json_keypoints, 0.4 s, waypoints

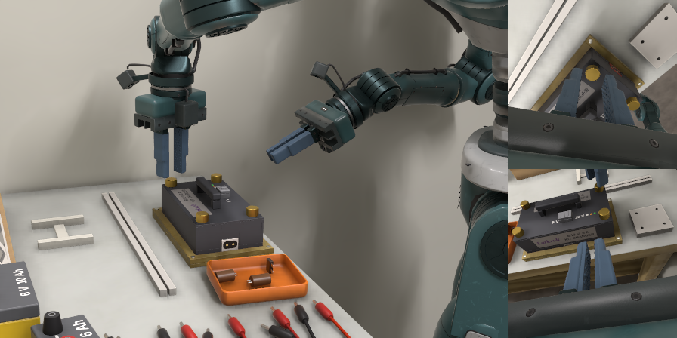R 363 27 105, 63 62 -46, 70 -71 1, 7. L 503 132 91, 1 -1 -100, -32 -95 1, 26. Base. Camera -40 1138 451, 35 -89 -30, -93 -38 3
{"right": {"points": [286.8, -47.4, 160.3, 353.1, 36.7, 104.5, 372.4, 17.2, 104.8]}, "left": {"points": [501.5, 133.8, 211.2, 495.6, 110.6, 91.4, 510.5, 154.1, 91.0]}, "base": [0.0, 0.0, 0.000]}

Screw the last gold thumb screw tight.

{"right": {"points": [286.6, -47.4, 162.2, 334.2, 55.7, 106.1, 391.1, -1.8, 107.0]}, "left": {"points": [483.3, 136.6, 267.6, 471.1, 94.9, 148.1, 498.6, 174.4, 147.1]}, "base": [-0.6, 0.4, 0.000]}
